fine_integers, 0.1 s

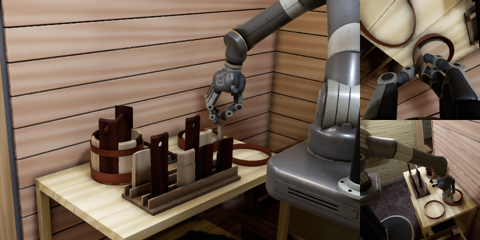R 627 -274 124, 25 -5 -97, 66 74 14, 3, tips 0 -12 173, 30 17 178, 0 14 176, -30 15 176. Base. Camera -373 1008 630, 65 -69 -31, -73 -69 2
62672,-27366,12445,10562,26896,719,281,0,-1229,17291,3034,1670,17762,0,1382,17636,-3034,1521,17627,0,0,0

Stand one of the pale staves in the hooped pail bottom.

62267,-26008,12330,10532,26977,797,0,0,679,16364,3034,267,17176,0,406,17254,-3034,378,17175,12,0,2
